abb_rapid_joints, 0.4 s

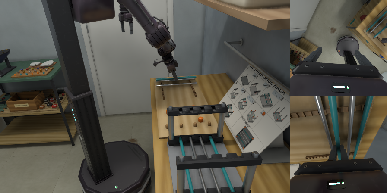R joints 29 21 -63 69 -32 -61 -58, 491 -126 59, 28 -19 -94, 57 82 1, 11. L joints 105 61 -118 125 -74 -3 152, 372 245 333, 0 0 -100, 0 -100 0, 110. Torso joints 946. Base. Camera -328 -1053 634, 46 74 -49, 82 -56 -8
T_ROB_R: MoveAbsJ [28.6,21.2,-63.1,68.7,-31.6,-61.1,-58.0], vmax, fine, tool0;
T_ROB_R: g_MoveTo 11.1;
T_ROB_L: MoveAbsJ [105.2,61.2,-118.3,125.3,-73.6,-2.5,152.0], vmax, fine, tool0;
T_ROB_L: g_MoveTo 110.0;
Set_torso [945.6];
Set_base [0.0,0.0,0.0];

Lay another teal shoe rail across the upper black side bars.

T_ROB_R: MoveAbsJ [16.7,32.0,-47.4,91.5,-40.0,-72.2,-49.2], vmax, fine, tool0;
T_ROB_R: g_MoveTo 7.3;
Set_base [0.0,-0.1,0.0];
